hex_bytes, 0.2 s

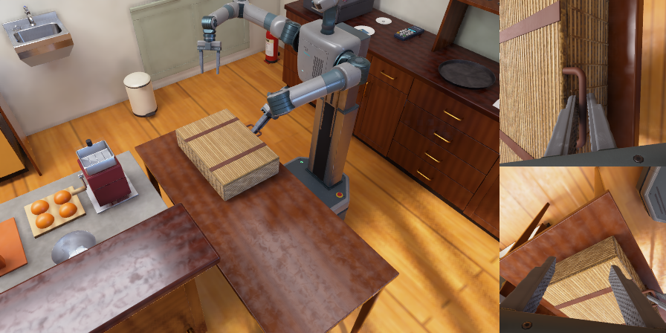R -242 1113 1850, -4 92 -40, 99 0 -12, 79. L 11 1301 1547, -64 73 -26, 53 66 54, 14. Base. Camera 1403, -1 71 70, 100 1 0

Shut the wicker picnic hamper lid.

8008008008008008006238047EB790800800800D18800800800
